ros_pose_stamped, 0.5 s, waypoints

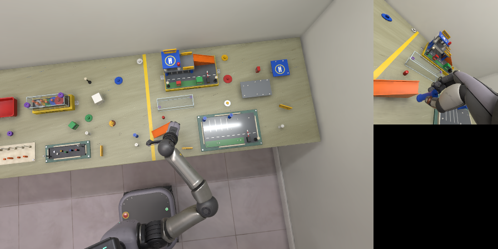R 528 -293 134, 1 -1 -100, 91 -41 1, 6, tips 13 27 104, 20 47 105, 5 46 105, -8 35 47. Base. Camera 353 -340 1319, 16 -2 -99, -14 -99 0
pose: {position: {x: 0.5284, y: -0.2929, z: 0.1342}, orientation: {x: 0.838, y: 0.545, z: 0.002, w: 0.006}}
gripper: {position: 0.0063}
thumb: {thumb_x: 0.0130, thumb_y: 0.0274, thumb_z: 0.1040}
index: {index_x: 0.0200, index_y: 0.0469, index_z: 0.1048}
middle: {middle_x: 0.0047, middle_y: 0.0458, middle_z: 0.1049}
ring: {ring_x: -0.0083, ring_y: 0.0355, ring_z: 0.0468}
base: {forward: 0.0000, left: 0.0000, turn_left: 0.000}

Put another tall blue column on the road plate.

pose: {position: {x: 0.5128, y: -0.4288, z: 0.1157}, orientation: {x: 0.839, y: 0.544, z: 0.002, w: 0.012}}
gripper: {position: 0.0000}
thumb: {thumb_x: 0.0123, thumb_y: 0.0375, thumb_z: 0.1010}
index: {index_x: 0.0191, index_y: 0.0426, index_z: 0.1034}
middle: {middle_x: 0.0046, middle_y: 0.0407, middle_z: 0.1022}
ring: {ring_x: -0.0083, ring_y: 0.0359, ring_z: 0.0463}
